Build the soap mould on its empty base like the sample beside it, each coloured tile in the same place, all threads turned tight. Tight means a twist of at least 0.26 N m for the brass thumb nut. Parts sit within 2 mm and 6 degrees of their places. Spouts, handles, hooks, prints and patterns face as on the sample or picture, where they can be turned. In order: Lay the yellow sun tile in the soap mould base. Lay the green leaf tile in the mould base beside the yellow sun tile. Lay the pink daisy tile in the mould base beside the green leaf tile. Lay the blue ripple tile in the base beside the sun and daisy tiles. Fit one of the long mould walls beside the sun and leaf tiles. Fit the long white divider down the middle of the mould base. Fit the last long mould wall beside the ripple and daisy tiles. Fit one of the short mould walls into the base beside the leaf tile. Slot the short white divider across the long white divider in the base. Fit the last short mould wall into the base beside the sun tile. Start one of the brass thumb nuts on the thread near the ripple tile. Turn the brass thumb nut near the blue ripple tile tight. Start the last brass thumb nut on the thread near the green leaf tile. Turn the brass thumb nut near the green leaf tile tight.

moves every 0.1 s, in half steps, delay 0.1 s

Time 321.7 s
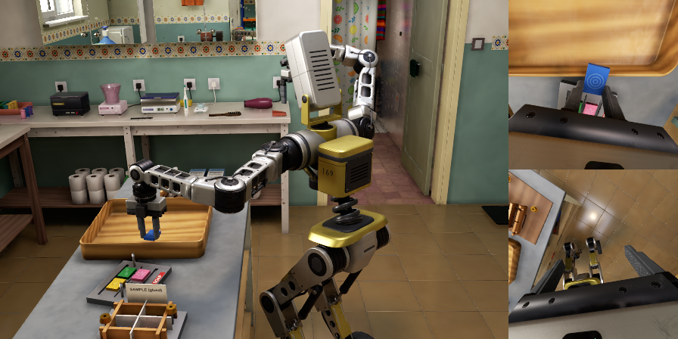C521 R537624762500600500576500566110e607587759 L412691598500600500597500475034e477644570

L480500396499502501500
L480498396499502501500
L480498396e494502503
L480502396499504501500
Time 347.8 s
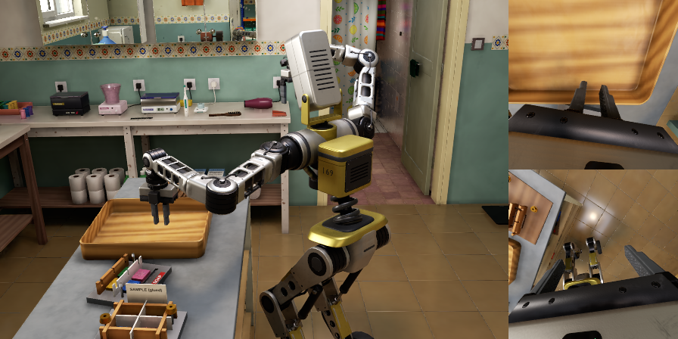C521 R537624762500600500576500566110e607587759 L420689623500600500597500477025e470645574

L532500600
L531500598501496499500
L529500600
L531500601500498500500
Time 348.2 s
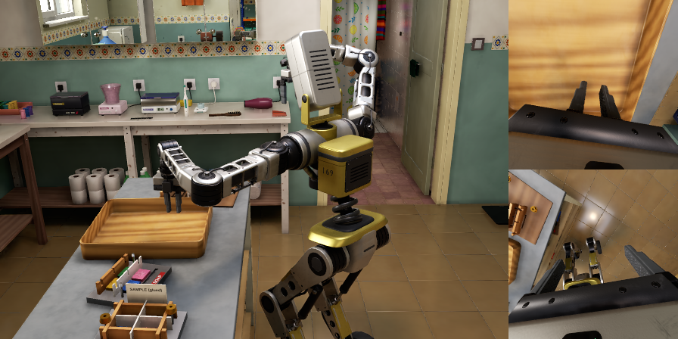C521 R537624762500600500576500566110e607587759 L427689648500600499598500480025e456642585

L531500601501496501500
L532500600
L531500598501498499500
L529500600500496500500
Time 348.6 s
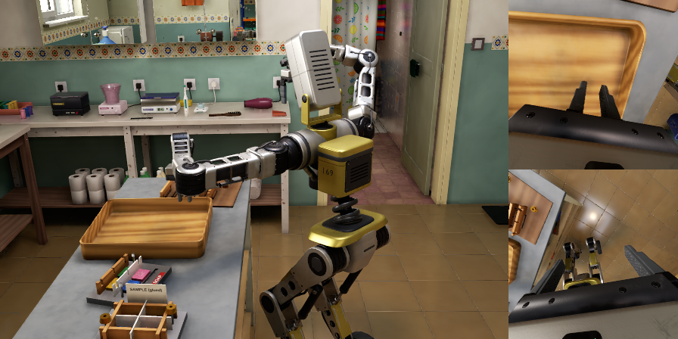C521 R537624762500600500576500566110e607587759 L433689667500600500598500481025e447641597

L529500600e461484593
L532500600500498500500
L529498600503496500500
L529500600
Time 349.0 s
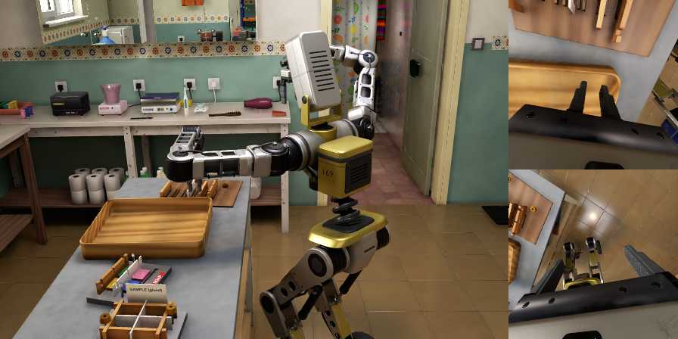C521 R537624762500600500576500566110e607588758 L440689689500600499599500483025e438638617

L529500600500498500500
L532500600500498500500
L531502595500496500500
L528504587
